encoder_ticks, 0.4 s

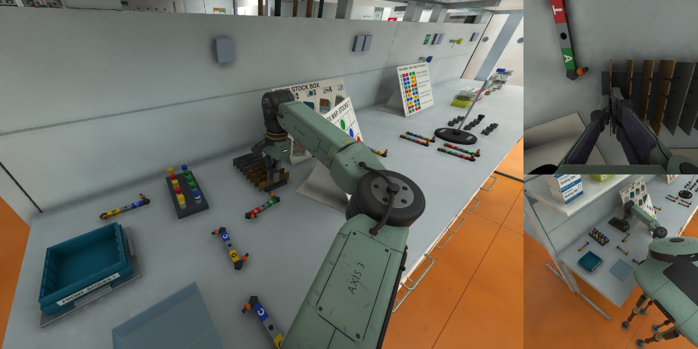R joints 66 104 -82 74 -79 100 -93, 756 -279 40, 1 -1 -100, 97 23 1, 1. Torso joints 605. Base. Camera 238 -32 451, 76 -30 -57, -36 -93 0
2798,3226,1109,2889,1145,3189,985,1,605,0,0,2048

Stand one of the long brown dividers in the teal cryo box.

2823,3224,1115,2918,1151,3191,990,0,605,0,0,2048
